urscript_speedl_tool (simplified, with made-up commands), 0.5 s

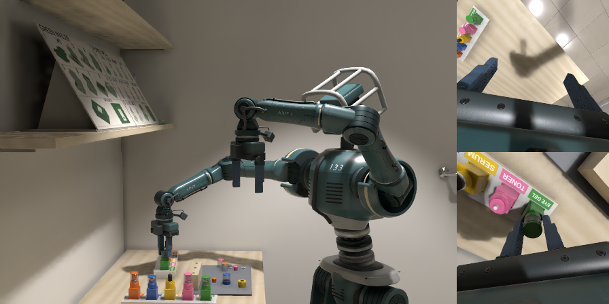R -242 533 2001, 0 100 1, 75 1 -66, 32. L 52 196 1434, 0 100 0, 48 0 -88, 110. Base. Camera 1485, 0 7 100, 100 0 0

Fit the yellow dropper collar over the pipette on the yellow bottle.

right: speedl(in_tool([0.001, 0.000, -0.044, 0.00, 0.00, 0.00]), a=5)
right: rq_move(168)
left: speedl(in_tool([0.000, 0.000, 0.000, 0.00, 0.00, 0.00]), a=5)
left: rq_move(0)
set_base([0.000, 0.000, 0.000])
